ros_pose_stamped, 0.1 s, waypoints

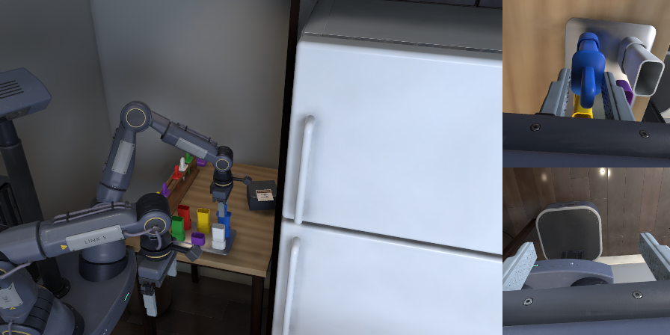R 418 -155 332, 0 0 -100, 0 -100 0, 110. L 404 414 124, 0 1 -100, -1 -100 -1, 32. Base. Camera 743 -785 1114, -17 82 -54, 98 22 3
right_pose: {position: {x: 0.4176, y: -0.1554, z: 0.3316}, orientation: {x: 1.000, y: 0.001, z: -0.001, w: 0.001}}
right_gripper: {position: 0.1100}
left_pose: {position: {x: 0.4037, y: 0.4145, z: 0.1245}, orientation: {x: -1.000, y: 0.003, z: 0.001, w: 0.003}}
left_gripper: {position: 0.0324}
base: {forward: 0.0000, left: 0.0000, turn_left: 0.000}

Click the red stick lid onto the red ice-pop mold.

right_pose: {position: {x: 0.4173, y: -0.1561, z: 0.3315}, orientation: {x: 1.000, y: 0.001, z: 0.000, w: 0.001}}
left_pose: {position: {x: 0.3985, y: 0.4189, z: 0.1601}, orientation: {x: -1.000, y: 0.005, z: 0.003, w: 0.006}}
base: {forward: -0.0004, left: 0.0000, turn_left: 0.000}
